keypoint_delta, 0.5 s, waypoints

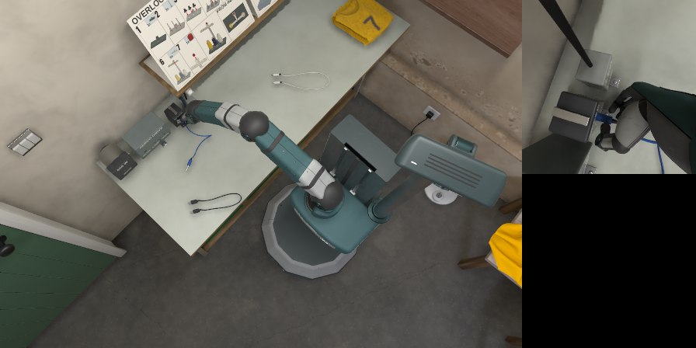R -375 1544 738, -77 64 -7, 55 71 44, 14, tips 17 27 106, 18 67 108, 6 44 72. Base. Camera 1583, -2 95 31, 100 2 0

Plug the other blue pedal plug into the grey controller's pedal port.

R544451483500499495504505501t500499500i500501500m500499502 B500500500
